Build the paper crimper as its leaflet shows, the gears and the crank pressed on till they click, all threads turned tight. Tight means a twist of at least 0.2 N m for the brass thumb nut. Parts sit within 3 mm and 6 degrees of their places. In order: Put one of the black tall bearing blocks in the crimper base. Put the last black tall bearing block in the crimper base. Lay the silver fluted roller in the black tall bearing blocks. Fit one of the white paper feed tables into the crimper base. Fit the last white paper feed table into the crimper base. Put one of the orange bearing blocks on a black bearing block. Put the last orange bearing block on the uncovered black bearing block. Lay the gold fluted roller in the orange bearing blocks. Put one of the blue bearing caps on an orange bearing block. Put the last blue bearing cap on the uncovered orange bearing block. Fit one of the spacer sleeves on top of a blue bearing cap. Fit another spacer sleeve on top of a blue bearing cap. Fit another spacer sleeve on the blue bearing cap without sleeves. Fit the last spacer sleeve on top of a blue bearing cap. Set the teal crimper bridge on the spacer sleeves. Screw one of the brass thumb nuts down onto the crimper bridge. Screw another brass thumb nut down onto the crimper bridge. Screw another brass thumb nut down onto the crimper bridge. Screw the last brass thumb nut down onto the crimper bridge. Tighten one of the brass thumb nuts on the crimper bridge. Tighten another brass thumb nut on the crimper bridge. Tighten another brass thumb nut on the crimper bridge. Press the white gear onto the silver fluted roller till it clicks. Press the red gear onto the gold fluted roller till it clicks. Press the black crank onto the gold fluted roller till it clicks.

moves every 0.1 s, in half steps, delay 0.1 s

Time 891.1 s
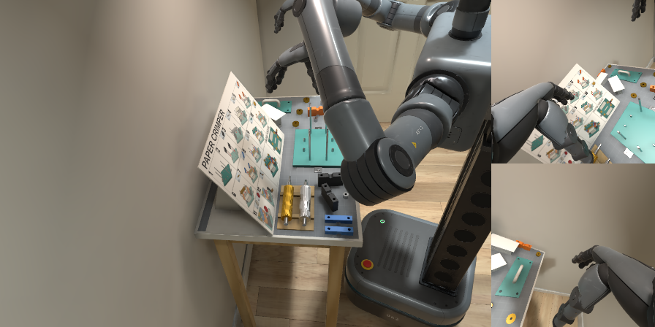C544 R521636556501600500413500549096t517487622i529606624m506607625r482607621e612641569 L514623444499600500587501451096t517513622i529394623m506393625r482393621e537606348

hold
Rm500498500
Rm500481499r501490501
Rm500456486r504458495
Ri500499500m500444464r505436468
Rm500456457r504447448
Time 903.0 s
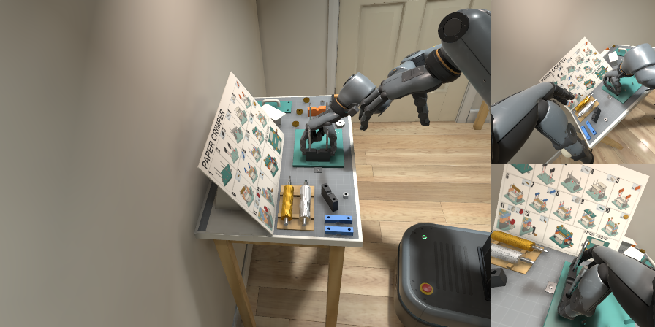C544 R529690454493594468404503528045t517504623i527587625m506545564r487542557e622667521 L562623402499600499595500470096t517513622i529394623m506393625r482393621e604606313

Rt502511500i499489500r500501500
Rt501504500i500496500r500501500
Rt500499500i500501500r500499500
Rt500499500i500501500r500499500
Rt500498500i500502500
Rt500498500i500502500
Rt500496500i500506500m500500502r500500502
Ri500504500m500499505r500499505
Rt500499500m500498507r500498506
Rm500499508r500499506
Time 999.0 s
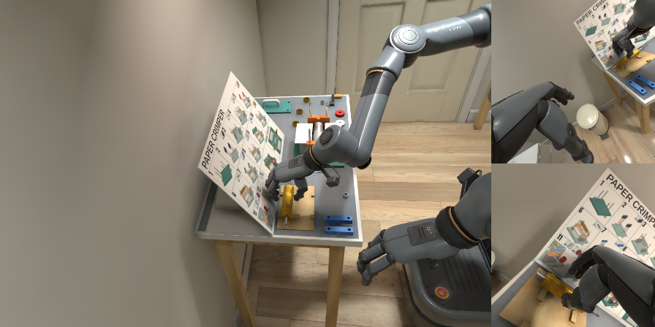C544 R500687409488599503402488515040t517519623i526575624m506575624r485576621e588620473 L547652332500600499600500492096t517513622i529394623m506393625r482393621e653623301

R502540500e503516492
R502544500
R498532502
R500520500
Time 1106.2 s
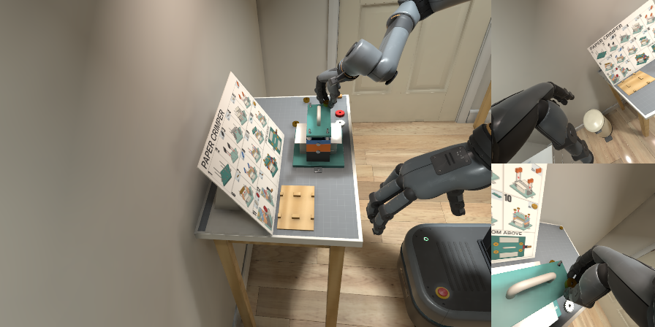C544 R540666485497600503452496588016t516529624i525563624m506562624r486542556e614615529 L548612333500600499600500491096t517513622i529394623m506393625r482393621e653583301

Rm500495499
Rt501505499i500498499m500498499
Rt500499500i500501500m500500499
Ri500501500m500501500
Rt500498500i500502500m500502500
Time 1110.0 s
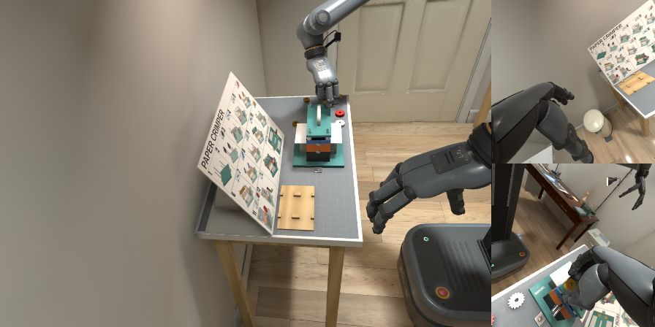C544 R540665485500600498530498405030t517524624i526570624m506570624r487540567e608589534 L548612333500600499600500491096t517513622i529394623m506393625r482393621e653582301

R500500502502400500500e447510419
R498502502502400502500
R496504502504400502500
R496504502504412500500e473500443
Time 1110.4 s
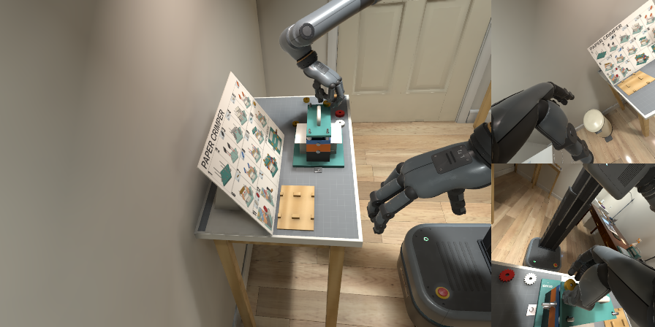C544 R541665485500600498587499450030t517524624i526570624m506570624r487540567e597591518 L548612333500600499600500491096t517513622i529394623m506393625r482393621e653582301

R498502500504448500500
R498500502
hold
hold
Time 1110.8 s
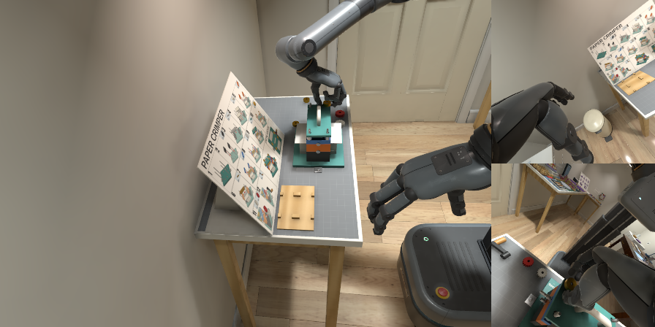C544 R540666485501600500599499489030t517524624i526570624m506570624r487540567e593591510 L548612332500600499600500491096t517513622i529394623m506393625r482393621e653583301

hold
Rt500502500m500499500
Rt500506500i500496500m500495500
hold
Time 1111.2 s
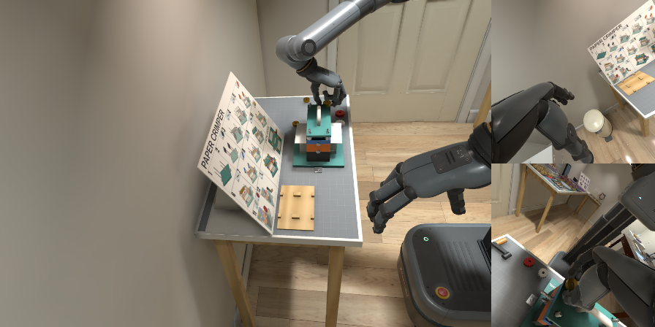C544 R540666485500600500599500489029t517524624i526570624m506570624r487540567e593591510 L548611333500600499600500491096t517513622i529394623m506393625r482393621e653583301

Rt500505500m500495500
Rt500500499i500496500m500495500
Rt500499500m500495500
Ri500496501m500500499
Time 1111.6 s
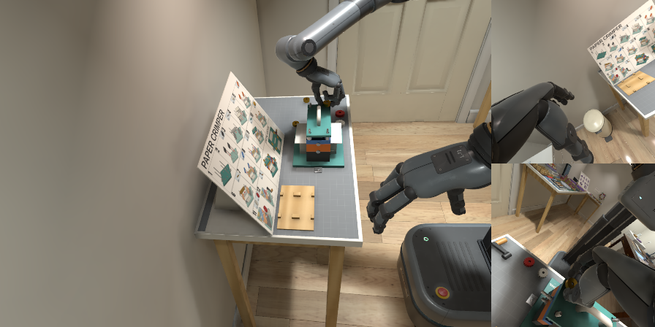C544 R540666485500600500599500489020t516528624i525565624m506564625r487540567e593591510 L548611333500600499600500491096t517513622i529394623m506393625r482393621e653583301

Ri500496500m500501499
Ri500495500
Rt501503499i500498499m500499500
Rt501507499i500497499m500497500r500500499
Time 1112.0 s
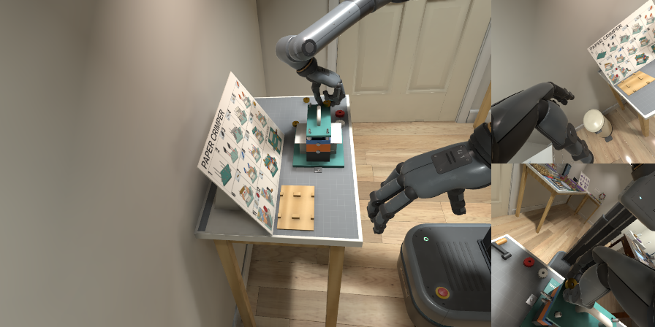C544 R540666485500600500599500489018t517528624i525563625m506564625r487540566e593591510 L548611333500600499600500491096t517513622i529394623m506393625r482393621e653583301

R500500500t501509498i500496498m500496499r500500497
Rt501507499
R500500500498530500500t501508498i500495499m500496499r500500497
R502500500498570502500t501509498m500496499r500500497
R502500500500594502500r500500497e527496559
R502500500500598500500m500496498r500500497
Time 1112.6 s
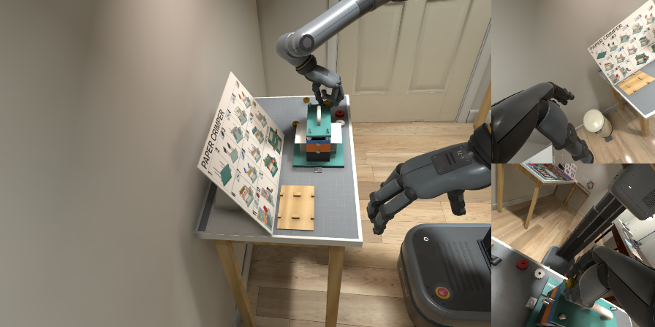C544 R540666485499600500590501457017t517529624i525562625m506564625r487540562e597591518 L548612333500600500600500491096t517513622i529394623m506393625r482393621e653583301

R502500498498600500500t501509497i500494498m500495498r500500497
R502500498498600500500t501511497e557486580
R500500500494600499500t501512497i499493498m500494498r500501498
R500500500488600497500t501513497r500501498e564480569
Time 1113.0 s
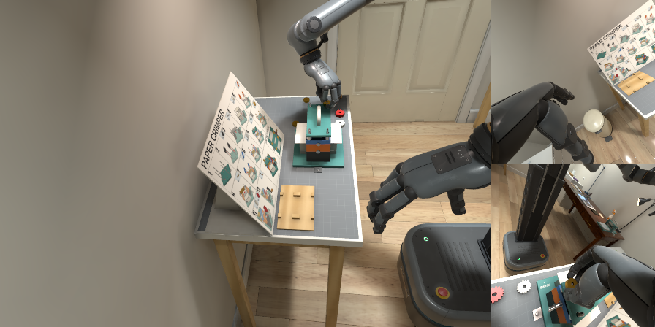C544 R541666485500600501545501411017t517529623i525562625m506563624r487540559e605590530 L548611333500600499600500491096t517513622i529394623m506393625r482393621e653583301

R500500502484600500500
R500500502484598504500r500501499
R502500500488578503500e553464540
R500500500494550503500
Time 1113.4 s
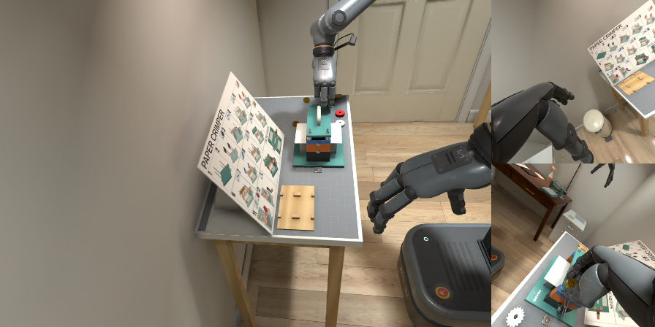C544 R541666485498600492473492404017t516529623i525562625m506563625r487541557e620585544 L548611333500600499600500491096t517513622i529394623m506393625r482393621e653583301

R498500500498536500500t502510497m500493497r500501499
R498500500498532500500t502507498i500495498m500494497
R498500500500530502500
R498500502500530502500m500495498
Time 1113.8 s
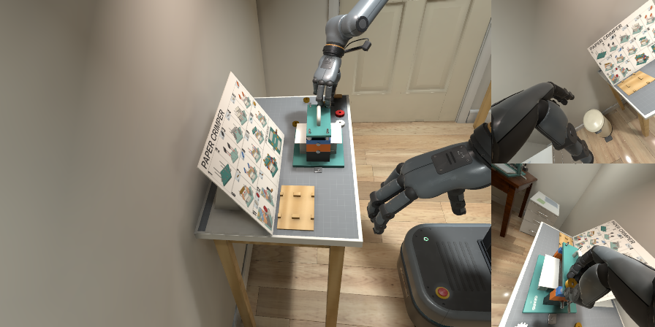C544 R541666485494599491442489419017t517529623i525562625m506564624r486543556e624576547 L548612333500600499600500491096t517513622i529394623m506393625r482393621e653583301

R498500500500530500500e506488503
R500500498498530500500
R502500498498530500500t500508498
R500500500498532502500
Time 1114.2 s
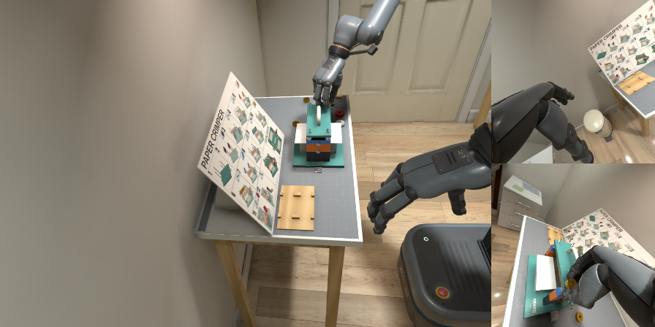C544 R541666485492599493428489432017t517529623i525562624m506563624r486543556e626576548 L548611332500600499600500491096t517513622i529394623m506393625r482393621e653582301

R500500500500532502500t501510498
R500498500500532502500t501511498i500494499m500494498
R498500500500534500500t502512497m500493497
R498500500501556494500t502508499i500495499m500494498e500536496
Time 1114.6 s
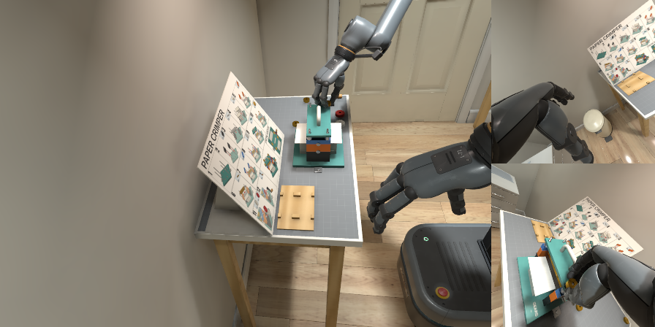C544 R541666484490599495414489450017t516529623i525562624m506564625r486543556e631586551 L548612333500600499600500491096t517513622i529394623m506393625r482393621e653582301

R496500500504582485500
R494500501502596484500t501508498m500494497
R496500500499600488500t501510497i500494498e452542465
R498500502499600494500t501512496m500494497
